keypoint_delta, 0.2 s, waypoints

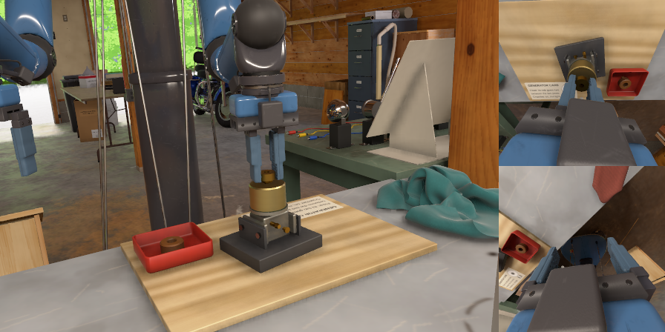R -397 153 647, 0 100 0, -99 0 11, 94. L 15 190 664, 0 100 0, -96 0 -26, 25. Base. Camera 334, -2 26 97, 100 6 0

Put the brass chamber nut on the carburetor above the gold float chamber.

R500500500 L500501499508501519492501482 B500500500
